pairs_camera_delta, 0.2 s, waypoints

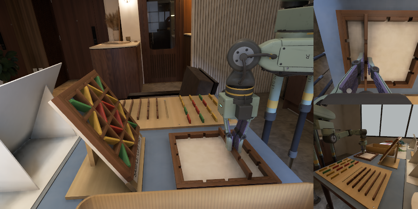R 213 111 523, 6 92 38, -100 6 0, 7. Base. Camera 354, -5 -92 -38

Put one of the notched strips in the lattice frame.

position x=+0 y=+6 z=+3 rotation rx=+0.0 ry=+0.0 rz=+0.1 grip=-7 | base forward=+0 left=+0 turn_left=+0.0
